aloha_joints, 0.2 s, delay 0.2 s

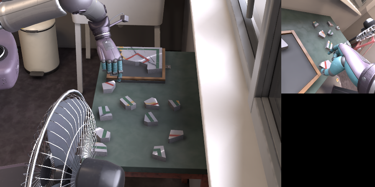R joints 25 67 59 107 -93 90 155, 491 27 62, 1 -2 -100, 21 -98 2, 42, tips 15 8 125, 15 85 126, 7 43 74, -10 40 66, -22 39 60. Torso joints 693. Base. Camera 235 -1382 1052, 20 77 -60, 97 -24 1
[0.433, 1.174, 1.038, 1.868, -1.621, 1.563, 2.701, 0.43, 0.015, 0.008, 0.125, 0.015, 0.085, 0.126, 0.007, 0.043, 0.074, -0.010, 0.040, 0.066, -0.022, 0.039, 0.060, 0.693, 0.000, 0.000, 0.000]

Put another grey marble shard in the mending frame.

[0.439, 1.201, 1.022, 1.884, -1.548, 1.595, 2.853, 0.44, 0.015, 0.008, 0.124, 0.015, 0.085, 0.126, 0.007, 0.043, 0.074, -0.010, 0.040, 0.066, -0.021, 0.039, 0.060, 0.694, 0.000, 0.000, 0.000]
